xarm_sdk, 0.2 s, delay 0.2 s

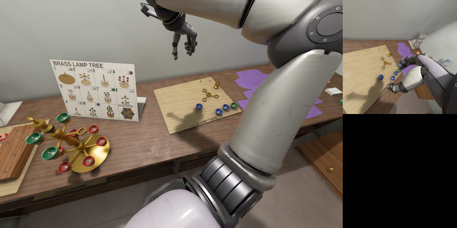R 463 -298 342, 0 0 -100, 7 -100 0, 51, tips 12 7 104, 20 71 106, 5 71 106, -8 34 55. Base. Head -31 54. Camera 114 -39 556, 51 -30 -81, -51 -86 0
arm.set_servo_cartesian([463.4, -298.0, 342.0, -179.8, 0.1, 4.3])
arm.set_gripper_position(534)
arm.move_thumb(12.3, 7.5, 104.3)
arm.move_index(19.9, 70.5, 105.7)
arm.move_middle(5.4, 70.9, 105.7)
arm.move_ring(-8.0, 33.9, 55.4)
base.move(0.0, 0.0, 0.0)
head.move(-30.8, 53.9)

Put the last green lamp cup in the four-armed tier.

arm.set_servo_cartesian([446.6, -378.7, 278.6, -180.0, 0.3, -15.9])
arm.set_gripper_position(537)
arm.move_thumb(12.4, 6.8, 104.3)
arm.move_index(19.9, 70.7, 105.7)
arm.move_middle(5.4, 71.1, 105.8)
arm.move_ring(-8.0, 33.8, 55.5)
base.move(0.0, 0.1, 0.0)
